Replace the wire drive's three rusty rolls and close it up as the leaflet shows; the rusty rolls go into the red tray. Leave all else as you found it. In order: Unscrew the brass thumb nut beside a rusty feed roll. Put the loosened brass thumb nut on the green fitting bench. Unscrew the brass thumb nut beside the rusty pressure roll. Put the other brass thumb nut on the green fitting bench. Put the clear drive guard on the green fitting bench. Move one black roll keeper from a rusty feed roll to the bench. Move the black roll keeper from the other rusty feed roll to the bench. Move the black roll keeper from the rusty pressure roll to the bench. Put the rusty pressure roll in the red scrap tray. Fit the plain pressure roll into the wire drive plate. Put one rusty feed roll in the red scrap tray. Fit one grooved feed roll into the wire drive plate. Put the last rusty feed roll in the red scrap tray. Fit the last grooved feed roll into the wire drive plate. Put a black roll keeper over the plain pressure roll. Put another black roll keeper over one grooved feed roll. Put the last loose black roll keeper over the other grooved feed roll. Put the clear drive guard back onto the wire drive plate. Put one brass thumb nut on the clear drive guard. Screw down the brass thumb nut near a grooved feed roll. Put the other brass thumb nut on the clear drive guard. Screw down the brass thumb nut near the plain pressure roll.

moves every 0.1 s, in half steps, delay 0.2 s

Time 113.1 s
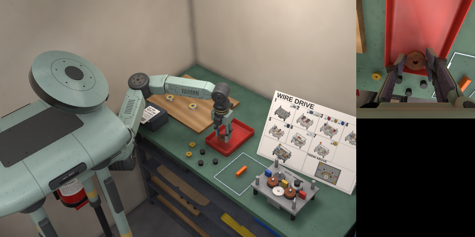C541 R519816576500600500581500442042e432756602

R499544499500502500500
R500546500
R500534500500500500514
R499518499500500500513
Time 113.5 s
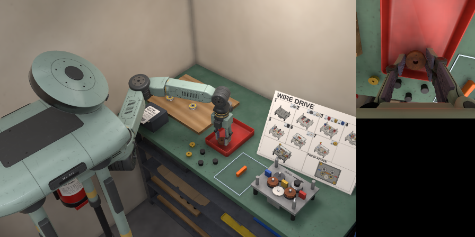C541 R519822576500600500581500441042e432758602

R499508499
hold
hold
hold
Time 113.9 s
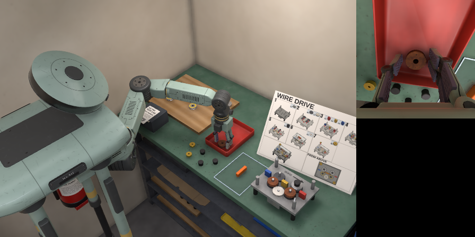C541 R518826576500600500581500441055e432760602

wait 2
R500478500
R501452501
R502428507
R502416515
R509420543
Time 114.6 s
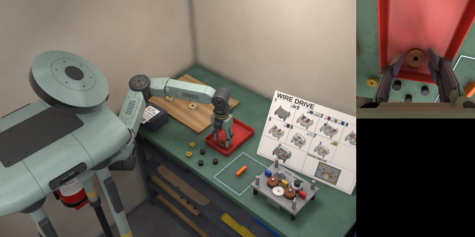C541 R518821576500600500581500441055e432758602

R514436570
R520458591
R521474601
R522488607
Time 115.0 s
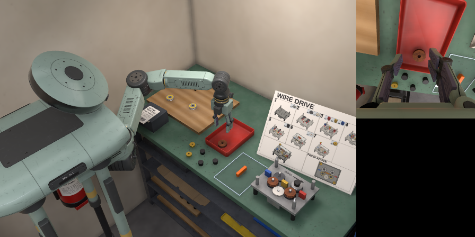C541 R521803587500600500581500441055e432750600

R520496608
R522506607
R522514607
R522522609
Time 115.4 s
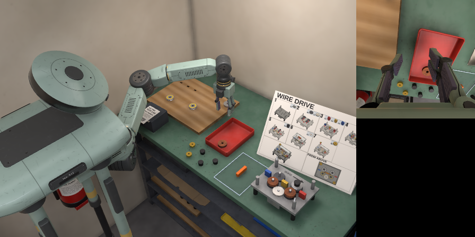C541 R525801607499600499581500441055e436751600

R522530604
R520542597
R518552587
R513554560
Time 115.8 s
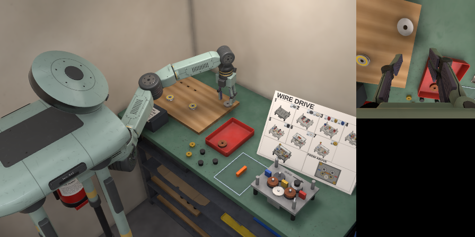C541 R529804629499600499581500441055e446755597

R506548532
R503528511
R502510504
hold
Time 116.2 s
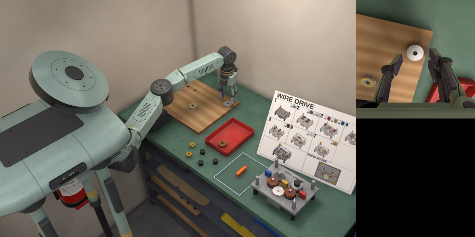C541 R531815642499600499581500441055e456762594

hold
R500512500
R501522501500498500500
R501528501
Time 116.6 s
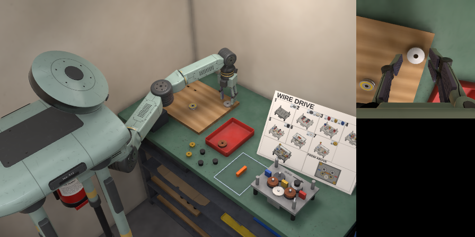C541 R532816642500600500581500441055e456762594

R501524499
R501516499
R500510500
hold
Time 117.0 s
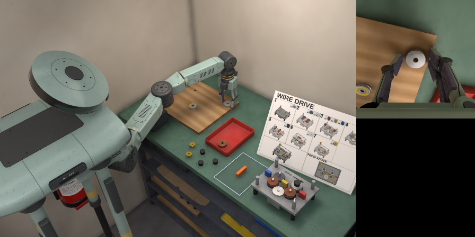C541 R532821642499600500581500442055e456765595

hold
hold
R500500500500500500478
R500498500
hold
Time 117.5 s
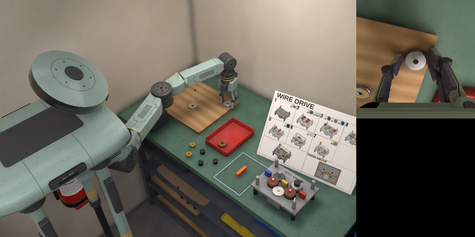C541 R532822642500600500581500442055e455765595

hold
hold
hold
hold
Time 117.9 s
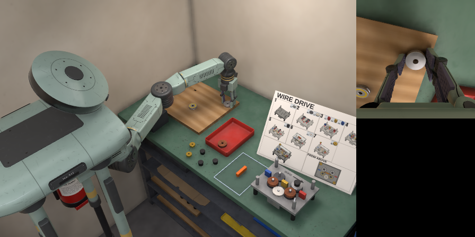C541 R532822642500600500581500442043e455765595

hold
hold
hold
R502476489
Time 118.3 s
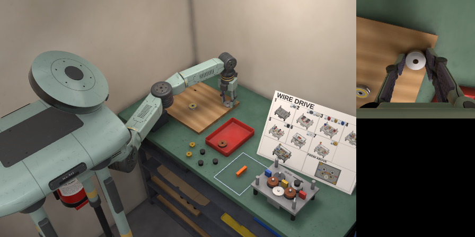C541 R532822642500600500581500442042e455765595

R503450473
R505432445
R503434419
R508440402
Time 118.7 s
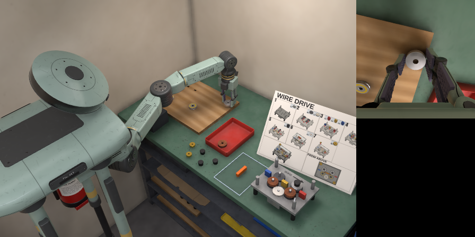C541 R532817640500600500581500442042e454762595

R512448398
R514454396
R516458393
R518462394e507484493
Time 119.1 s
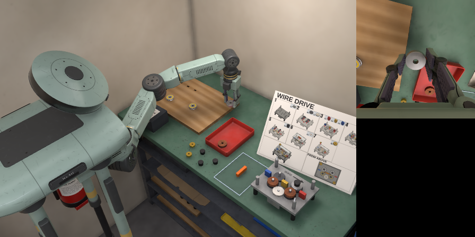C541 R534805621500600501581501442042e448754597

R519462390
R522466393
R524470394
R528472390
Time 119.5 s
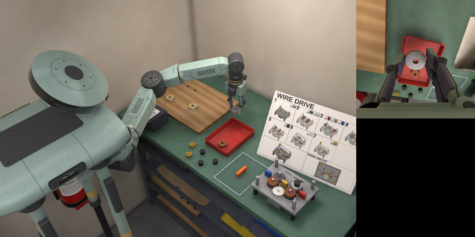C541 R538796598500600500581500442042e449750595

R529474391
R531476392
R532476391
R535480391
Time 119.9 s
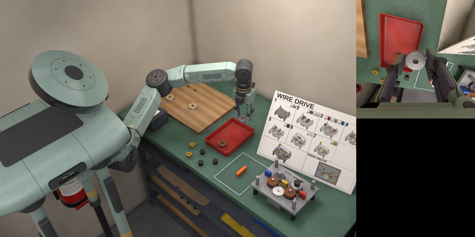C541 R544790573499600500581501442042e458744588

R538484394
R538488396
R541492393
R542498395
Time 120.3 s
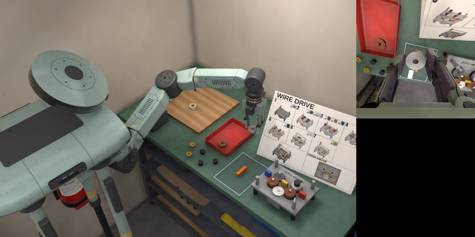C541 R552786550499600500581501442042e470741578

R543502396
R548512395
R548524400
R543544415500500497500
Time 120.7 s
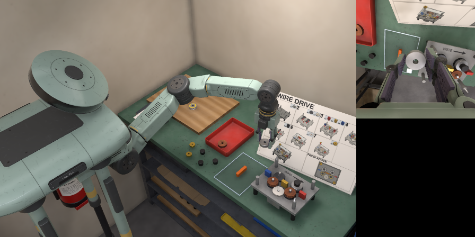C541 R560786530499600500581501442042e480741568

R535558429
R522562458
R509550484
R501528499
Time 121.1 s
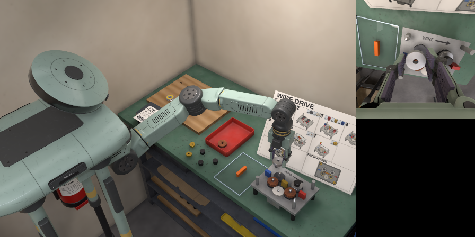C541 R569794511500600500581500442042e491746554

R499508501
hold
hold
R500502500
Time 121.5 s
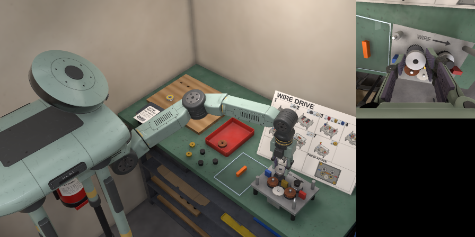C541 R570801509500600500581500442042e492749554

R499506501
R499508501
R500508500
R500510500
R500510500
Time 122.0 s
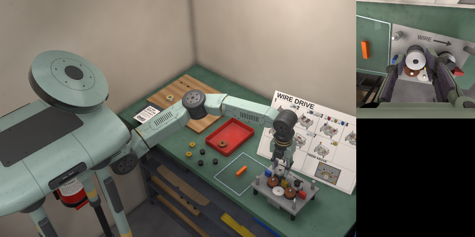C541 R570802509500600500581500442042e492749554

R500510500
R500510500
R500510500
R500508500
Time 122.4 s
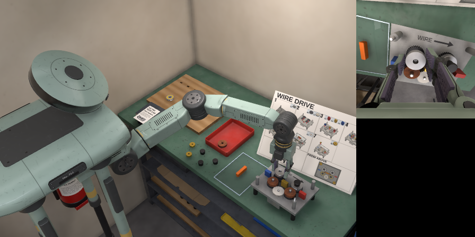C541 R570804509500600500581500442042e492750554

R500508500
R500510500
R500510500
R500510500
